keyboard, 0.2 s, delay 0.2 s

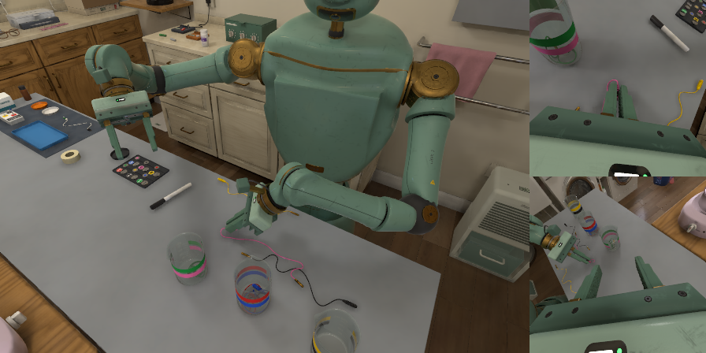R -276 376 529, 35 64 -69, -89 0 -45, 60. L -79 563 476, -71 70 6, 9 0 100, 6. Camera 593, 0 65 76, 100 0 0

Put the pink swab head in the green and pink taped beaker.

L> d22 r32 s18 x5
